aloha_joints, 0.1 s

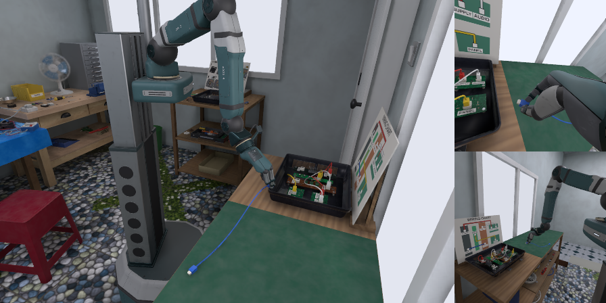R joints 40 59 116 -40 31, 482 -312 890, 34 12 -93, 44 -90 5, 1, tips 15 36 124, 16 59 125, 7 45 63. Torso joints 799. Base. Camera 376 -1080 1358, -4 91 -42, 100 6 2
[0.695, 1.035, 2.027, -0.695, 0.539, 0.01, 0.015, 0.036, 0.124, 0.016, 0.059, 0.125, 0.007, 0.045, 0.063, 0.799, 0.000, 0.000, 0.000]

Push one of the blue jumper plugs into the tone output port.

[0.588, 1.024, 1.985, -0.608, 0.413, 0.00, 0.016, 0.050, 0.119, 0.018, 0.045, 0.120, 0.007, 0.045, 0.063, 0.799, 0.000, 0.000, 0.000]
